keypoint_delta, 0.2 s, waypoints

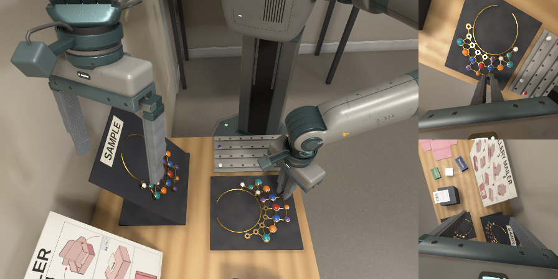R -160 345 236, -10 97 -23, -92 0 40, 128. L 167 663 335, 0 100 0, -55 0 84, 11. Base. Camera 697, -4 79 62, 100 5 0

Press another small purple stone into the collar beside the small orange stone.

R500500500 L500503501506499489494499508 B500500500
